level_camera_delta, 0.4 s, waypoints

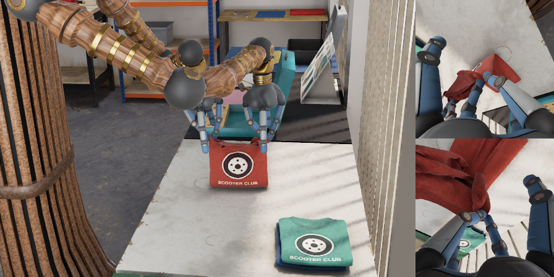R 167 700 1679, 6 100 -1, 99 -7 -15, 0, tips 0 -9 180, 115 0 177, 0 9 183, -116 0 177. L -18 699 1692, 18 98 -2, -98 18 11, 0, tips 0 8 182, 116 0 177, -1 -11 183, -116 0 177. Base. Camera 911, -1 39 92, 100 3 0

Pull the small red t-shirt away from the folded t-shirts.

R500497504500500500500t500535474i501500500m499448456r499500499 L499497503500500500500t500462472i501500500m500552457r500500500 B500500500
